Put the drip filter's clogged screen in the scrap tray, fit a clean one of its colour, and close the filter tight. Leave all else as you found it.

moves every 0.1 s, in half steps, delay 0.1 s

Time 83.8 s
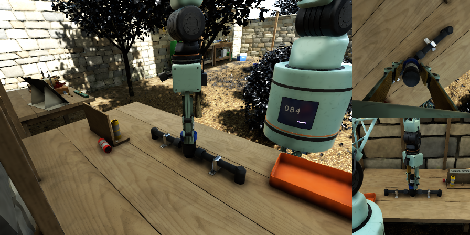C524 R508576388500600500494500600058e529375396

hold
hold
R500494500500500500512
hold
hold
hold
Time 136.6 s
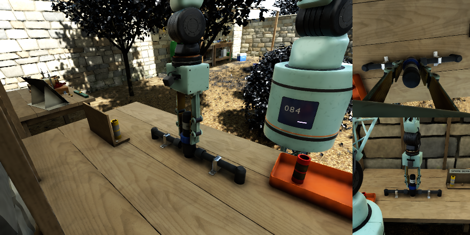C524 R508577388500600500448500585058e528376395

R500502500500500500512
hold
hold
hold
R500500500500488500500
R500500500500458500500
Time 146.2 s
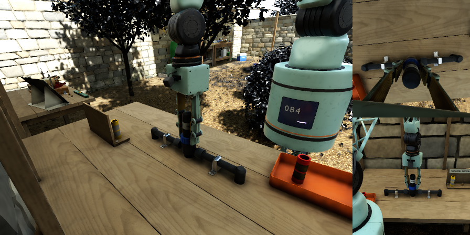C524 R508577388500600500448500585058e527377395

hold
R500502500500500500512
hold
hold
hold
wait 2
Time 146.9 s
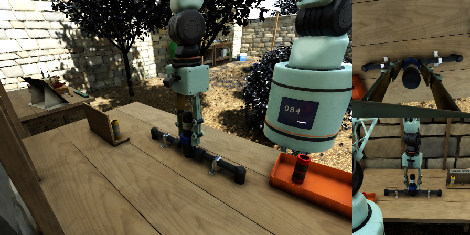C524 R508578388500600500448500585070e527377395

R500500500500484500500
R500500500500452500500
R500500500500428500500
R500500500500422500500
R500500500500422500500
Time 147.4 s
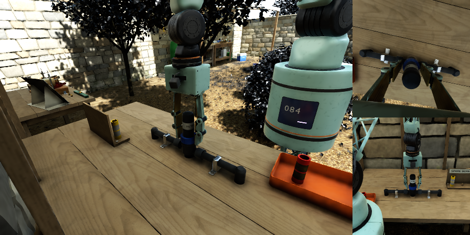C524 R508578388500600500415500552070e527377395

R500500500500422500500
R500500500500422500500
R500500500500422500500
R498500499500422500500
R498500499500422500500
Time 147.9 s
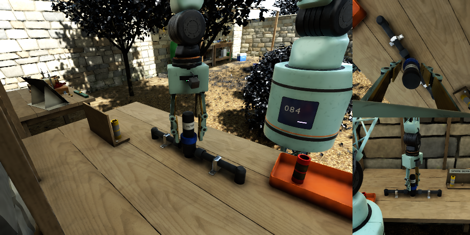C524 R508578388500600500402500479070e527377395

R500500500500422500500
R500500500500422500500
R500498500500422500500
R500500500500422500500
R500500500500422500500
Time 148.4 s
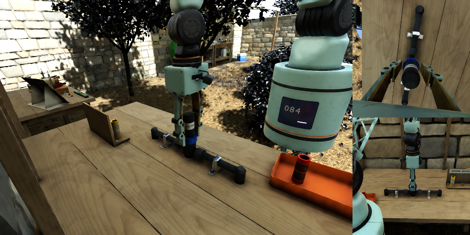C524 R508577388500600500443500418070e527377395

R500500500500422500500
R500500500500422500500
R500500500500420500500
R500500500500420500500
R500498500500422500500
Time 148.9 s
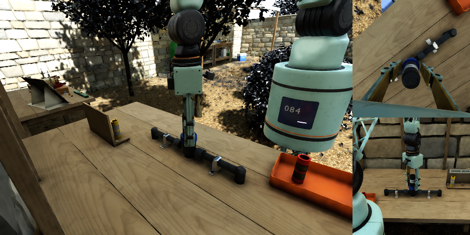C524 R508577388500600500508500400070e527377395

R500500500500422500500
R500500500500422500500
R500500500500438500500
R500500500500470500500
hold
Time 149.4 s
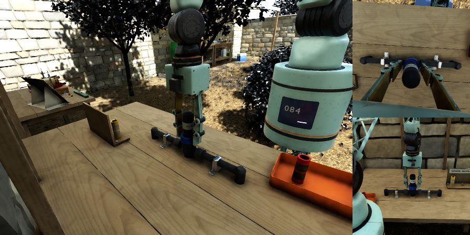C524 R508577388500600500568500427070e527377395

R500500500500500500500
R502500501500500500478
hold
R500500500
hold
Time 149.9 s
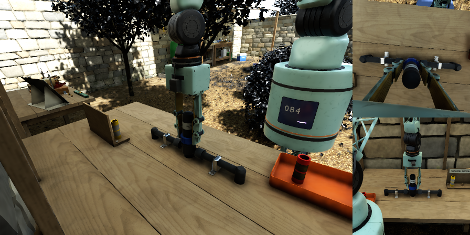C524 R508577388500600500568500427058e527377395

hold
hold
R500500500500514500500
R500500500500546500500
R500500500500568500500
R500500500500576500500
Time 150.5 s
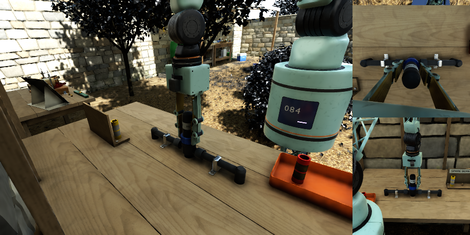C524 R508577388500600500549500413058e527377395

R500500500500576500500
R500500500500576500500
R500500500500576500500
R500502500500576500500
R500502500500576500500
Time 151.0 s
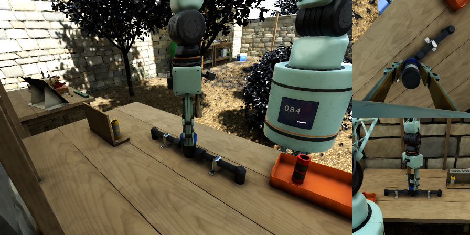C524 R508578388500600500478500402058e527377395

R500502500500576500500
R500502500500574500500
R500502500500574500500
R500502500500576500500
R500502500500576500500
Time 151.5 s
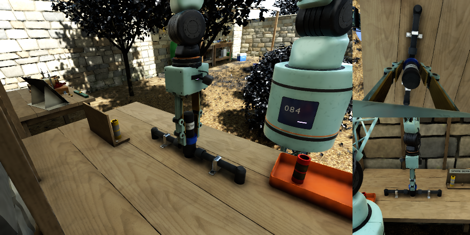C524 R508578388500600500419500441058e527377395

R500502500500576500500
R500502500500576500500
R500502500500576500500
R500502500500576500500
R500502500500568500500
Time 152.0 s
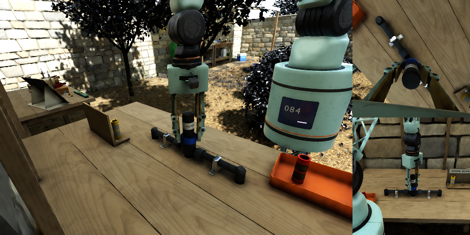C524 R508578388500600500401500511058e527377395

R500502500500554500500
R500502500500542500500
R500502500500538500500
R500502500500540500500
R500500500500542500500
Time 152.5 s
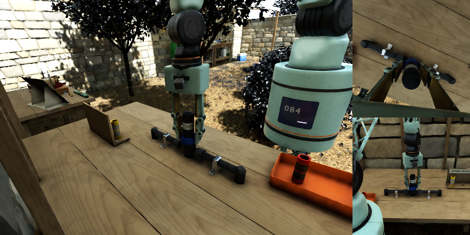C524 R508578388500600500416500554059e527377395

R500500500500532500500
R500500500500518500500
hold
hold
R500500500500504500517
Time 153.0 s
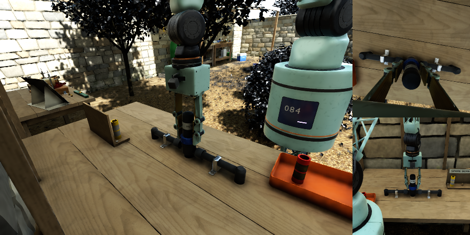C524 R508578388500600500427500568058e527377395

hold
hold
hold
R500498500500500500503
R500482500
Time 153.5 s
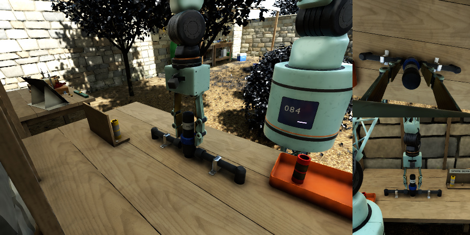C524 R508578388500600500428500569078e527377395

R500462500500500500506
R500438500
R500422500500500500507
R502412501
R500408500501500498505
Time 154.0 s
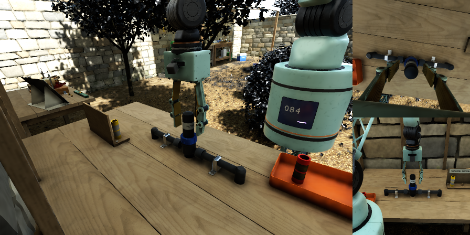C524 R508563388499600500428500569092e541363400

R498412499
R500418500501500498503
R500434500
R500454500
R500478500
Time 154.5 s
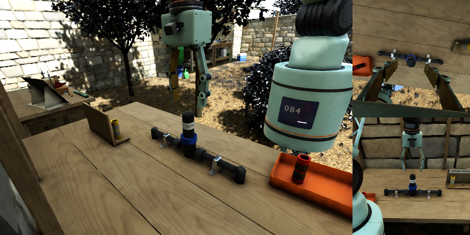C524 R508541388499600500428499569099e558350406

hold
hold
hold
hold
hold
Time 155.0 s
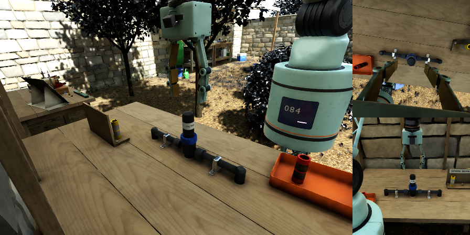C524 R508539388500600500428500569099e558350406

hold
hold
hold
hold
hold
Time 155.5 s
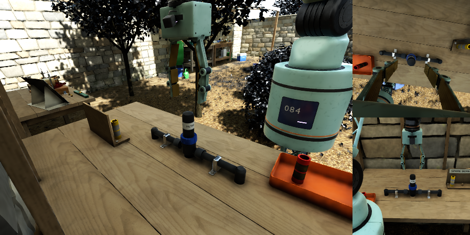C524 R508540388500600500428500569099e558350406

hold
hold
hold
hold
hold
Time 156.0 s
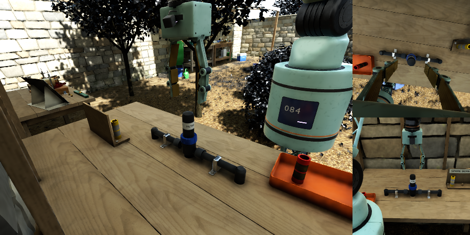C524 R508540388500600500428500569099e558350406

done
